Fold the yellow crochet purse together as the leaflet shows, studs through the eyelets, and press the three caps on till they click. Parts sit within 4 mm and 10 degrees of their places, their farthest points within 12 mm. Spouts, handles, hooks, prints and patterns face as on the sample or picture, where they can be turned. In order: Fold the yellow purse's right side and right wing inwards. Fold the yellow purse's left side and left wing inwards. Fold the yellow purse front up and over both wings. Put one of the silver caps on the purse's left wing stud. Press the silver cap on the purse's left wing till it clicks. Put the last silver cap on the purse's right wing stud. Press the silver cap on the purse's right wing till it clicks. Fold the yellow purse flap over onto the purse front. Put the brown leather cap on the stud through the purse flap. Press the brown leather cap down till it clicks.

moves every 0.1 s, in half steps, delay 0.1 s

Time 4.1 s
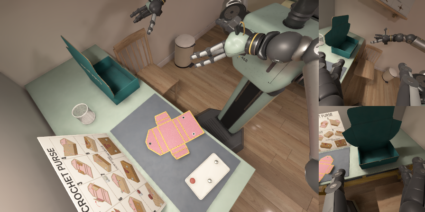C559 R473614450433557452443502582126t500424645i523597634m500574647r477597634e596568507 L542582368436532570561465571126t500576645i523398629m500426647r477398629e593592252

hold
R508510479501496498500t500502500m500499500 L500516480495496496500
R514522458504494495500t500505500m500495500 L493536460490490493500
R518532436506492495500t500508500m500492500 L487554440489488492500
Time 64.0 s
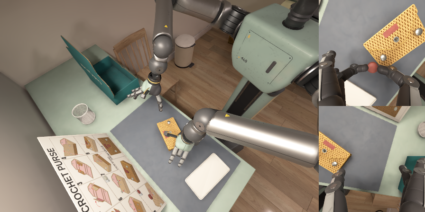C559 R478657349470594482411480542126t500424645i523602630m500574647r477602630e507571433 L515677300484599506536500593018t500521629i523412640m500485631r477412640e587576262

L468504566500522500500i500504502r500504502
L480506543502516501500
L490504523500510503500
L498502509
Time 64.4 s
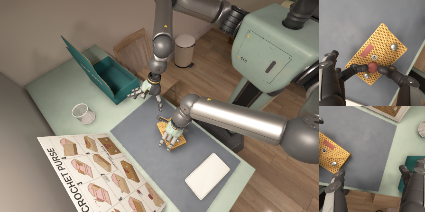C559 R478657349470594482411480542126t500424645i523602630m500574647r477602630e507571433 L507678315485599509551500586018t500521629i523417643m500485631r477417643e577578272

hold
L504500498
hold
hold
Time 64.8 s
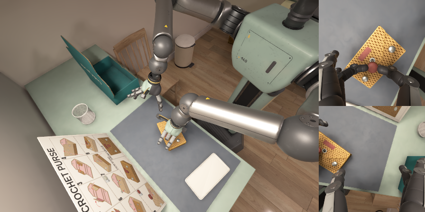C559 R478657349470594482411480542126t500424645i523602630m500574647r477602630e507571433 L506679316485598509553500585018t500521629i523417643m500485631r477417643e576578273

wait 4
L504498498
hold
hold
hold
L495502504501502498500
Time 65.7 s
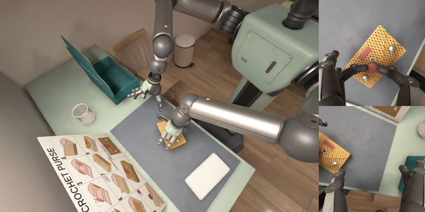C559 R478657349470594482411480542126t500424645i523602630m500574647r477602630e507571433 L507679315485598509553500585018t500521629i523417643m500485631r477417643e577578272

L490506507
L491508506
L498508503
L500508500
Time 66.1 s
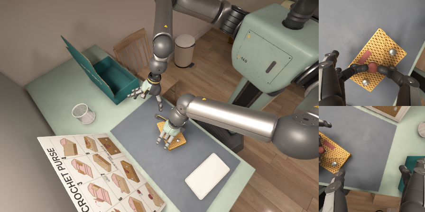C559 R478657349470594482411480542126t500424645i523602630m500574647r477602630e507571433 L505680317486599510554499584018t500521629i523417643m500485631r477417643e575579274

L503508500
L503506500
L503506500
hold
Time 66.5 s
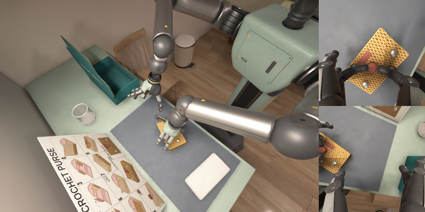C559 R478657349470594482411480542126t500424645i523602630m500574647r477602630e507571433 L504682316486598510554499584018t500521629i523417643m500485631r477417643e574580274

L503502500
L503502500
hold
hold
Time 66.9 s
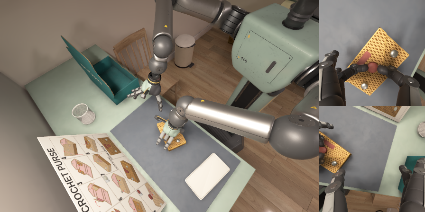C559 R478657349470594482411480542126t500424645i523602630m500574647r477602630e507571433 L504683316486598510554499584018t500521629i523417643m500485631r477417643e574581274

Lt500498499m500503498
L503496500t500500499m500501500
L503494500t500501500m500499500
L503492500
L504490501t500502500m500498500
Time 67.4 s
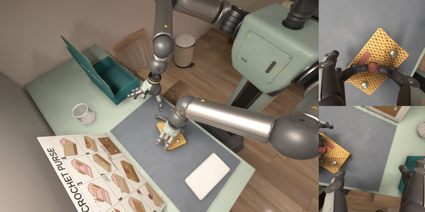C559 R478657349470594482411480542126t500424645i523602630m500574647r477602630e507571433 L504682316486598510554499584019t500521629i523417643m500485631r477417643e574580274

L506490502t500504500i500493496m500495500r500493496
L504492501t500505500i500488492m500493500r500488492
Lt500503500i500487491r500487491
Li500488492r500488492
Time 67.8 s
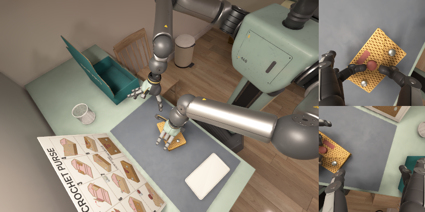C559 R478657349470594482411480542126t500424645i523602630m500574647r477602630e507571433 L505681317486598510554499584027t500524629i523410638m500479631r477410638e575580274

hold
Lt500495500i500493495m500502500r500493495
Lt500493500m500505500
L503496500
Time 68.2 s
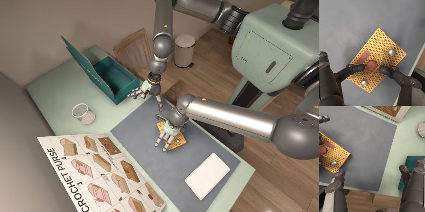C559 R478657349470594482411480542126t500424645i523602630m500574647r477602630e507571433 L505681317486598510554499584028t500524629i523399631m500478631r477399631e575579274

Li500499499m500505500r500499499
L503496500m500505500
Lt500498500m500505500
Lt500497500m500505500
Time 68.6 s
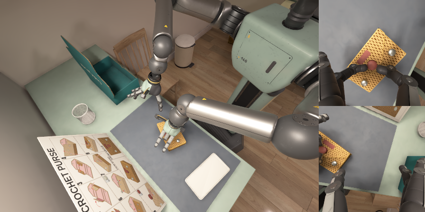C559 R478657349470594482411480542126t500424645i523602630m500574647r477602630e507571433 L505680317486598510554499584017t500519629i523398630m500484631r477398630e575579274

L503500500t500497500m500505500
L503502500t500496500m500505500
L503508500t500496500m500505500
L503512500t500496500m500506500
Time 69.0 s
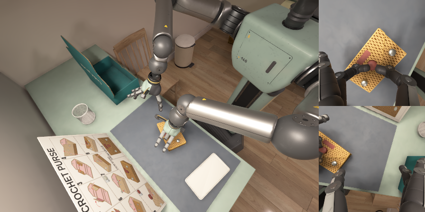C559 R478657349470594482411480542126t500424645i523602630m500574647r477602630e507571433 L505681317486598510554499584008t500516629i523399631m500490631r477399631e575579274

L503518500t500496500m500506500
L504526501t500496500
L504534501
L503538500t500498502m500500502
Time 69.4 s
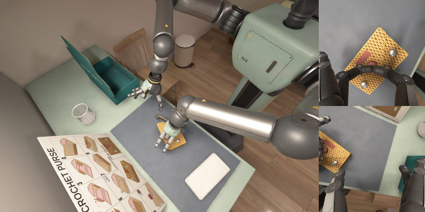C559 R479657349470594482412480542126t500424645i523602630m500574647r477602630e507571433 L505683317485598510554500584000t500511627i523399631m500496628r477399631e574581274

L503538500
Lt500499503
L504522498
L504508498
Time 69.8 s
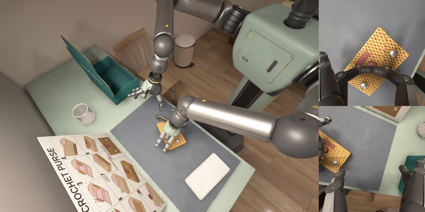C559 R479657349470594482412480542126t500424645i523602630m500574647r477602630e507571433 L505683317485598510554500584000t500510625i523399631m500495626r477399631e574581274

L503496500
L503486500t500498503
L504488501t500497502
Lt500498500m500501500
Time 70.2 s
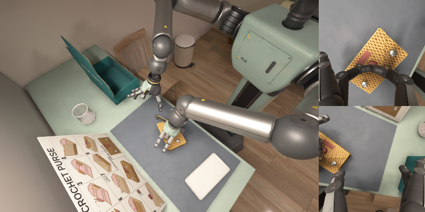C559 R478658349470594482411480542126t500424645i523602630m500574647r477602630e507571433 L505681316486599510554499584000t500510629i523399631m500495631r477399631e574580274

L504496501t500495496i500500499m500510494r500500499
Lt500490492i500503502m500518487r500503502
L503496500t500488492i500503503m500520485r500503503
L503486500t500501507i500499499m500506503r500499499
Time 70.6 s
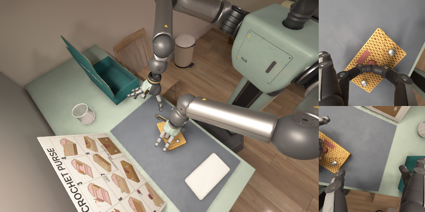C559 R478657349470594482411480542126t500424645i523602630m500574647r477602630e507571434 L505681317486598510554499584000t500508628i523403634m500496630r477403634e575580274

L503476500t500532521i500496497m500466521r500496497
L503468500501500506500t500559518i500495495m500439518r500495495
L506462499503500510500t500562509i500495496m500433509r500495496
L514452495504500511500
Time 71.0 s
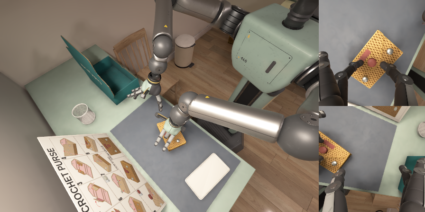C559 R478657349470594482411480542126t500424645i523602630m500574647r477602630e507571433 L505676317483598510554500584064t500541649i523400632m500458652r477400632e576577273

L520444493505500514500m500479495
L531446488505500514500t500511497
L539450484506500515500
L549462481508500513500e563486452
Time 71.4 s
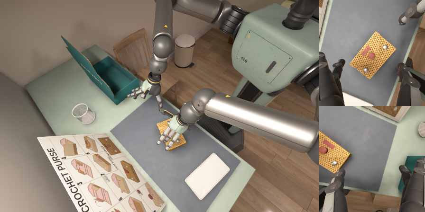C559 R478657349470594482411480542126t500424645i523602630m500574647r477602630e507571433 L510664315474595514553503585126t500574645i523397629m500427647r477397629e585572265

L554472481506500512500
L558482479505500514500
L558492479505500514500
L557496477505500514500
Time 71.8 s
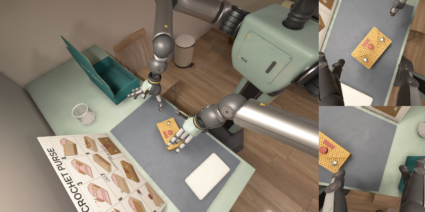C559 R478657349470594482411480542126t500424645i523602630m500574647r477602630e507571433 L521659310464591518553505585126t500576645i523397629m500426647r477397629e601570254

L549500481506502512500
L537502488506500509500
L525502494502500507500
L512500497
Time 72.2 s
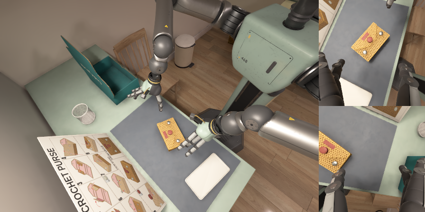C559 R478657349470594482411480542126t500424645i523602630m500574647r477602630e507571433 L530659307456587521552506585126t500576645i523397629m500426647r477397629e615574245

hold
L502498501500500500500
hold
hold
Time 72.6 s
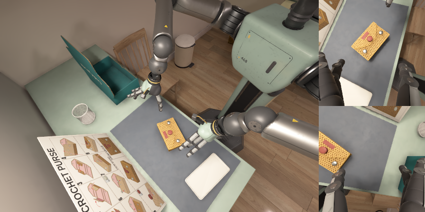C559 R478657349470594482411480542126t500424645i523602630m500574647r477602630e507571433 L531659306455587521553506585126t500576645i523397629m500426647r477397629e617575244

hold
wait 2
L500498503
hold
hold
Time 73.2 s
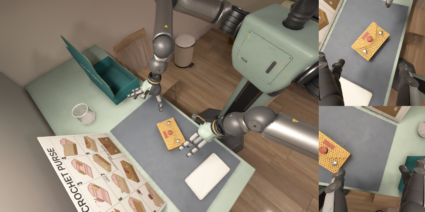C559 R478657349470594482411480542126t500424645i523602630m500574647r477602630e507571433 L531659307455587521553506585126t500576645i523397629m500426647r477397629e617575244

hold
hold
hold
hold
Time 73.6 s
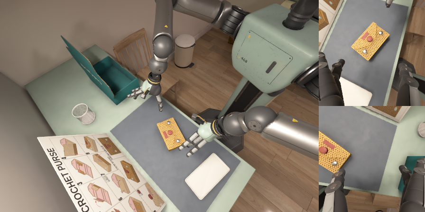C559 R478657349470594482411480542126t500424645i523602630m500574647r477602630e507571433 L531659307455587521553506585126t500576645i523397629m500426647r477397629e617575244

hold
hold
hold
hold
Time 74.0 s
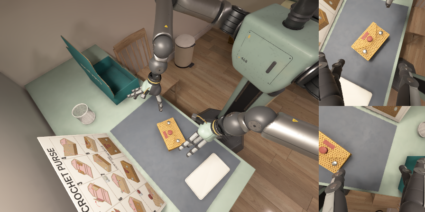C559 R478657349470594482411480542126t500424645i523602630m500574647r477602630e507571433 L531659307455587521553506585126t500576645i523397629m500426647r477397629e617575244

done
